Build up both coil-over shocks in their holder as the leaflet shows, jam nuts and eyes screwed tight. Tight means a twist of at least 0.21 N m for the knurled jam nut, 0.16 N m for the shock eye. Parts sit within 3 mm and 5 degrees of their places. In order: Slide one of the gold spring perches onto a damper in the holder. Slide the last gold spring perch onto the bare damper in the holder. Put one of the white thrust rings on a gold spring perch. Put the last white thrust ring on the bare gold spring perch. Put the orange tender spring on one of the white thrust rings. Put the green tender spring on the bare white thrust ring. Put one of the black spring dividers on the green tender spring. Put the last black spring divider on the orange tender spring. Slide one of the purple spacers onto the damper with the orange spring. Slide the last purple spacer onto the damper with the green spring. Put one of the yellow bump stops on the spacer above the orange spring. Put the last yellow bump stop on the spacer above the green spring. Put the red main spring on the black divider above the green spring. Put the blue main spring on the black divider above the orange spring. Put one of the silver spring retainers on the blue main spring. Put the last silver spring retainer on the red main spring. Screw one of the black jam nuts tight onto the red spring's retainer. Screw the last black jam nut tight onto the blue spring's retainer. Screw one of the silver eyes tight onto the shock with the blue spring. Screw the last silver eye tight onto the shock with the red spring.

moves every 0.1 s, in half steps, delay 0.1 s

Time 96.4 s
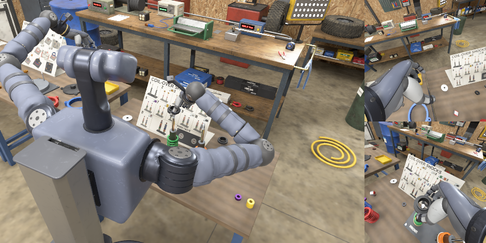C536 R498655482456589510523500597034t515513624i515579625m506545563r490542556l478542551e572643406 L389622554541589483460500408047t515496624i515411625m506457574r490460566l479461559e340605467

R502584500t500515498r500501500
R500572498e500530478
R500558498
R500542500
R500528500
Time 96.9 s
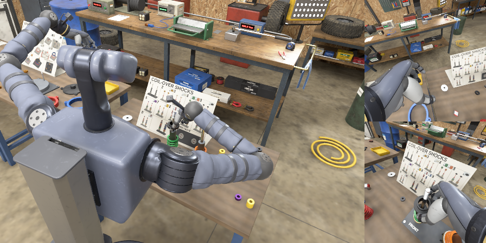C536 R498676482456589510523500597034t514513624i515579625m506545563r490543556l478542551e572653400 L389622554541589483460500408047t515496624i515411625m506457574r490460566l479461559e340604467

R500526500
R500532500
R500540500
R500544500
R500536498
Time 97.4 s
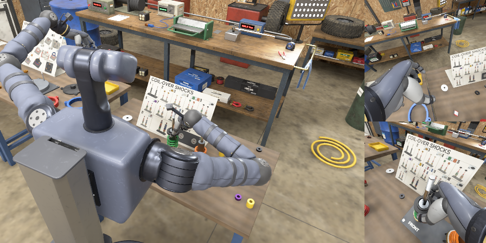C536 R498685482456589510523500597034t514513624i515579625m506545563r490543556l478542551e571658397 L389622554541589483460500408047t515496624i515411625m506457574r490460566l479461559e340605467

R500524498
R502516500
R500514500
hold
hold
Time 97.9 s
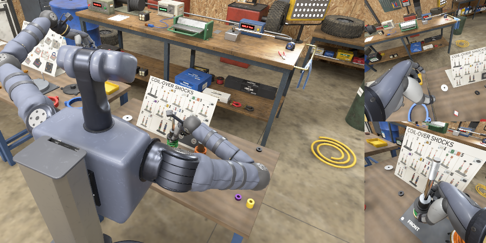C536 R498692482456589510523500597034t514513624i515579625m506545563r490543556l478542551e570661395 L389622554541589483460500408047t515496624i515411625m506457574r490460566l479461559e340605467

hold
R500502500
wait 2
Rt500508499i501492499
Rt500499500i500499500
Rt500499500i500501500
Rt500498500i500503500
Rt500497500i500504500
Rt500493500i500508500m500499503r500499502l500499501
Rt500493500i500507500m500500506r500500504l500500503
Rm500500506r500498505l500499503
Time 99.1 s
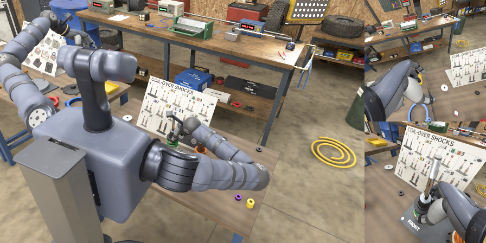C536 R498692482456589510523500597042t514508624i515585625m506544564r490543557l478541551e570661395 L389622554541589483460500408047t515496624i515411625m506457574r490460566l479461559e340605467

Rm500500506r500499503l501498506
Rm500499505r500500502
Rm500500504r500500502l500500503
Rm500500502r500500502l500500502
Rm500500502r500500502
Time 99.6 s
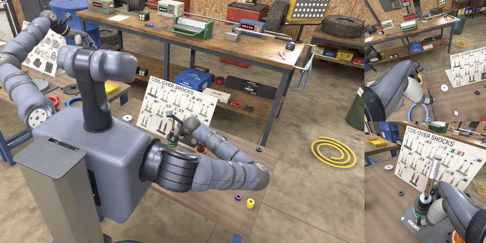C536 R498692482456589511523500597048t514503624i515589625m506543574r490541564l478539559e570661395 L389622554541589483460500408047t515496624i515411625m506457574r490460566l479461559e340605467

Rr500500502
Rt501500500
R500494500t501499500i500501500r500499501l501500500
R502482502r500499501
R507460505i500501500
R516438509e513460514
R528422511e518452509
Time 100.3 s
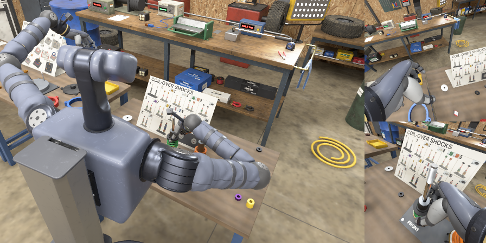C536 R498688482456589511523500597049t515503624i515590625m506543575r490540565l479539559e571659396 L389622554541589483460500408047t515496624i515411625m506457574r490460566l479461559e340605467

R545412512e520450500
R563418513
R582434514
R594460516
R601484519
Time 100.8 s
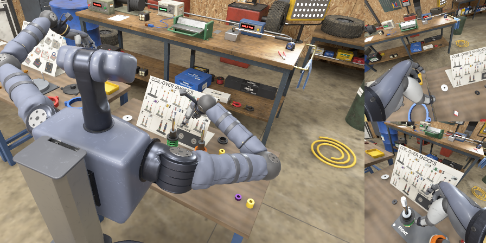C536 R513667486456589511523500597050t515503624i515590625m506543575r490540566l479539559e576646395 L389622554541589483460500408047t515496624i515411625m506457574r490460566l479461559e340605467

R604508522
R600528525
R595544530
R587556533500500500500
R577564535
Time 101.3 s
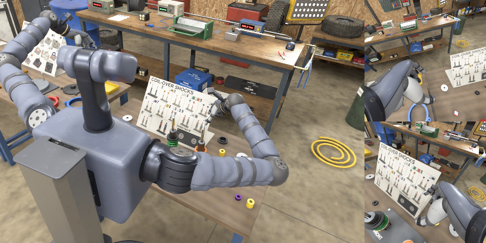C536 R540670492456589510523500597050t515503624i515590625m506543575r490540566l479539559e579646388 L389622554541589483460500408047t515496624i515411625m506457574r490460566l479461559e340605467

R570570540
R563576544
R555580545e478522538
R547584548
R540586552
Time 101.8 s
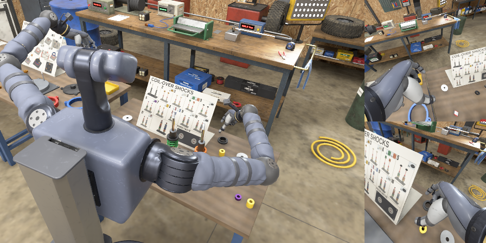C536 R559690504455589510523501597050t515503624i515590625m506543575r490540566l479539559e574652395 L389622554541589483460500408047t515496624i515411625m506457574r490460566l479461559e340605467

R527586548
R518580542
R510564531
R503544518
R499524506
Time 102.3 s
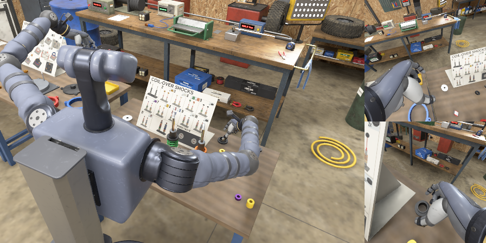C536 R567713516455589510523500597050t515503624i515590625m506543575r490540566l479539559e561660412 L389622554541589483460500408047t515496624i515411625m506457574r490460566l479461559e340605467

hold
R500500500
hold
hold
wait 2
R500508500
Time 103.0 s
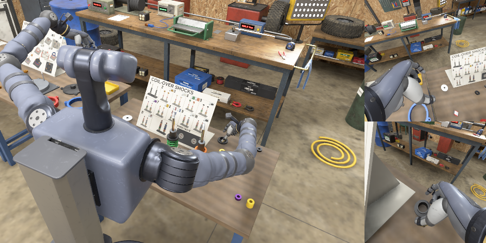C536 R567715516456589510523500597050t515503624i515590625m506543575r490540566l479539559e561660412 L389622554541589483460500408047t515496624i515411625m506457574r490460566l479461559e340605467

R500520500
R500528502
R500530502t500504500i500496500
R500528500t500505500i500495500
R500522500t500505500i500495500
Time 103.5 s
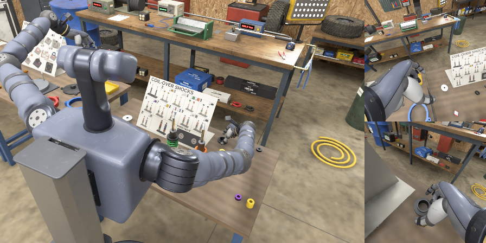C536 R567720516456589510523500597048t515503624i515589625m506543575r490540566l479539559e558662415 L389622554541589483460500408047t515496624i515411625m506457574r490460566l479461559e340605467

R500512500t500504500m500500499
Rt500509500i501492500m500500497r500500498l500500498
Rt500502500i500498500m500500499r500500501l500500501
Rt500502500i500497500m500500501r500500501l500500501
Rt500502500i500496500m500500501l500500501
